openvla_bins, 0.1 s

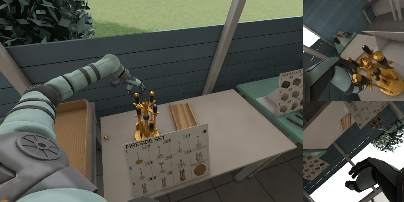R 619 225 328, 73 -46 50, -68 -47 56, 16, tips 13 25 105, 20 54 105, 6 53 105. L -80 -34 747, -1 72 69, -98 13 -16, 34, tips 13 -16 105, 21 -63 106, 5 -62 105. Base. Head 32 44. Camera 830, 0 -72 -69

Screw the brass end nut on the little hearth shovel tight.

128 128 128 128 128 128 50 128 128 128 128 128 128 128 128 128 128 128 128 129 98 100 110 128 128 128 128 128 128 128 128 128 128 128 128 128 128
